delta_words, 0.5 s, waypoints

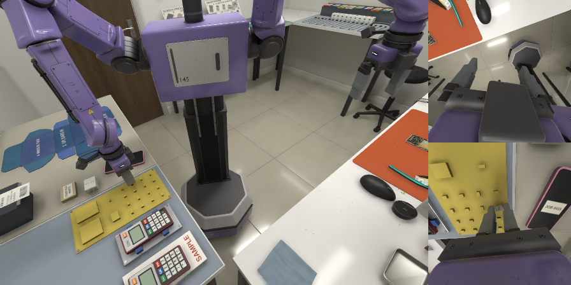R -333 529 420, 0 100 0, -65 0 76, 20. L 425 302 507, 0 100 0, -99 0 -11, 94. Base. Camera 559, -5 67 74, 100 7 0

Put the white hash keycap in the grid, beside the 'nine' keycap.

R down 6 near 1 tipaway 0 L right 0
